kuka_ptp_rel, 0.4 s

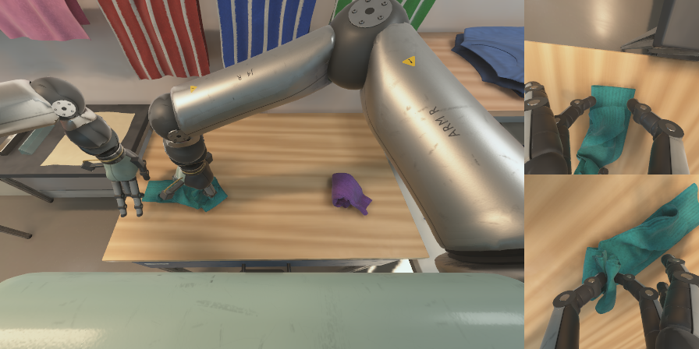R joints 104 -13 -107 94 -63 4 142, 405 184 866, 10 13 -99, 55 82 17, 3, tips 0 -15 145, 23 78 145, 0 6 146, -23 77 145. L joints 109 68 -120 116 -77 1 -41, 430 378 845, -2 0 -100, 100 4 -2, 45, tips 0 32 145, 23 -98 133, 0 -31 147, -23 -99 132. Torso joints 677. Base. Head 0 57. Camera 124 3 1390, 54 0 -84, 0 -100 0

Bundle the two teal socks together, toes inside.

R: PTP_REL {A1 -1.07, A2 -0.60, A3 -1.42, A4 -2.37, A5 2.38, A6 -0.62, A7 -4.93}
R: GRIP(0.0)
L: GRIP(46.0)
